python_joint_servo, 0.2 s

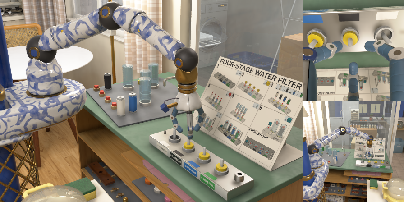R joints 49 60 -29 60 33 65 -136, 361 -538 104, 9 1 -100, 54 84 6, 46, tips 0 -31 147, 27 15 147, -26 15 146. Torso joints 535. Base. Camera -335 -1366 659, 51 77 -38, 83 -55 -1
arm.servo_j([0.858, 1.045, -0.498, 1.047, 0.567, 1.140, -2.366])
arm.gripper.move(0.046)
arm.move_thumb(0.000, -0.031, 0.147)
arm.move_index(0.027, 0.015, 0.147)
arm.move_middle(-0.026, 0.015, 0.146)
torso.move(0.535)
base.move(0.000, 0.000, 0.000)

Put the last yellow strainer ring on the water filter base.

arm.servo_j([0.760, 0.938, -0.560, 1.168, 0.577, 1.155, -2.338])
arm.move_thumb(0.000, -0.031, 0.146)
arm.move_middle(-0.027, 0.015, 0.146)
